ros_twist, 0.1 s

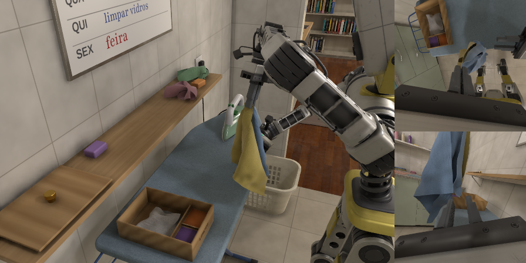R 407 -47 1012, 27 95 17, 84 -32 44, 25. L 387 47 1231, 16 30 -94, -45 -83 -34, 2. Base. Camera 236 941 1653, 30 -81 -50, -94 -33 -2

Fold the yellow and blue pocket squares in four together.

right_twist: {linear: {x: 0.005, y: 0.050, z: 0.000}, angular: {x: -0.11, y: -0.47, z: -0.08}}
right_gripper: {position: 0.025}
left_twist: {linear: {x: 0.000, y: 0.000, z: 0.000}, angular: {x: 0.00, y: 0.00, z: 0.00}}
left_gripper: {position: 0.003}
cmd_vel: {linear: {x: 0.000, y: 0.000}, angular: {z: 0.00}}
